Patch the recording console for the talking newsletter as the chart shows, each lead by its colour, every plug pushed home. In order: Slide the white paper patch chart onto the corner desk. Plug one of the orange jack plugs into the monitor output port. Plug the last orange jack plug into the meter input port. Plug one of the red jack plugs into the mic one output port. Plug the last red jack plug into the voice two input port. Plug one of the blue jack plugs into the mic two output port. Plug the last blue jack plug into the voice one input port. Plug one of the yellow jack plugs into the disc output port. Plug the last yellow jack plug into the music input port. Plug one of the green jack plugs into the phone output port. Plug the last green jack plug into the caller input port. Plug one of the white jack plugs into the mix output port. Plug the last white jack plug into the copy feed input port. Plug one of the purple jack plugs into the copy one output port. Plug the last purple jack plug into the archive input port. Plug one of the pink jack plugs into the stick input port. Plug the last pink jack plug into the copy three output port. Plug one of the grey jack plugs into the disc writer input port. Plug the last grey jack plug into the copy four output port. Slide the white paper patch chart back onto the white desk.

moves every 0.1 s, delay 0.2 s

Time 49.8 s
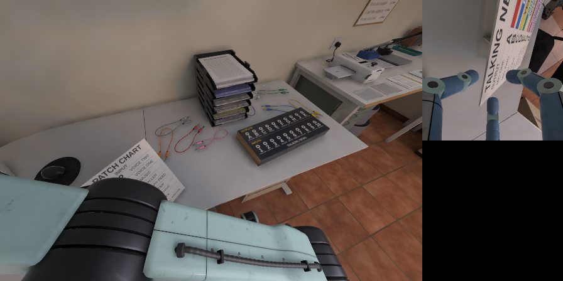C552 R386593256500600500557500418044t500470646i526515647m474515646e471549254

hold
hold
R501493512500504502500t500506500i495498500m504497500
R502486525500510503500t500511500m509495500
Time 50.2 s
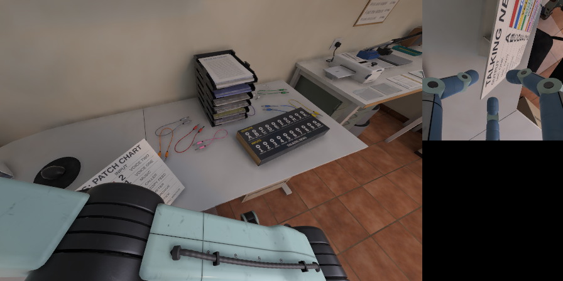C552 R386591256500600500557500418044t500470646i526515647m474515646e471550253

R503486535499520503500i495497500
R503491539499529503500t500505500i495497500m504498500
R503495539499533502500t500502500i496497500m502498500
R503497537498533502500t500503499i496498499m503498499
